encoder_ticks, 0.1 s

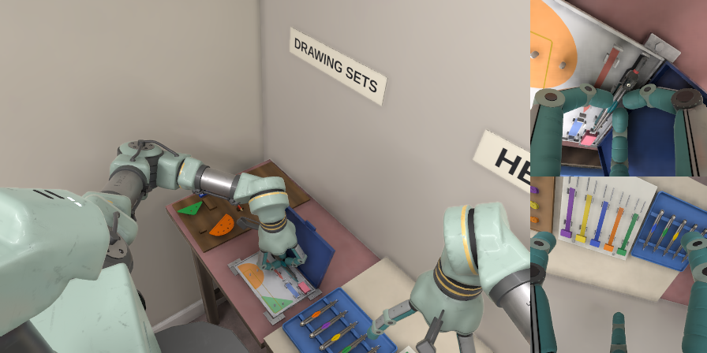R joints 98 12 -90 91 -119 112 133, 482 9 895, 0 0 -100, 0 100 0, 142, tips 0 -82 147, 71 41 147, -71 41 147. L joints 37 67 -53 116 -145 94 85, 412 365 682, 15 -4 -99, 36 93 2, 12, tips 0 14 132, 13 -8 132, -12 -5 131. Torso joints 243. Base. Camera 139 -168 1505, 29 68 -67, 91 -41 -2
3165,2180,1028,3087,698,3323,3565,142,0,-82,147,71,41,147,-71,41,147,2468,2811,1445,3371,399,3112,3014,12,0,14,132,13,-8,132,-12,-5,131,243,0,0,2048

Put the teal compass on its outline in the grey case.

3165,2180,1028,3087,698,3323,3565,142,0,-82,147,71,41,147,-71,41,147,2467,2811,1445,3370,400,3112,3014,0,0,12,131,10,-6,130,-10,-6,130,243,0,0,2048
